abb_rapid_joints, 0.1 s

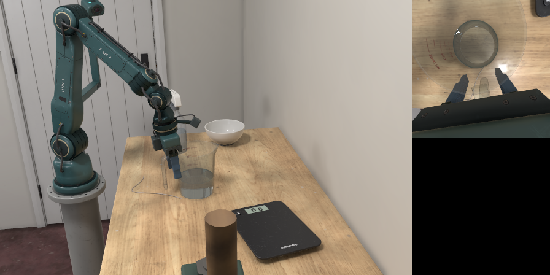R joints 24 6 130 -5 38 -32, 310 -111 89, 12 3 -99, 22 -98 0, 61. Camera 314 -1249 641, 7 92 -37, 99 -9 -3
MoveAbsJ [23.5,6.3,129.7,-5.3,38.2,-32.5], vmax, fine, tool0;
g_MoveTo 60.8;

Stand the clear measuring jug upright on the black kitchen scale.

MoveAbsJ [23.5,6.4,129.8,-5.3,38.2,-32.3], vmax, fine, tool0;
g_MoveTo 20.8;
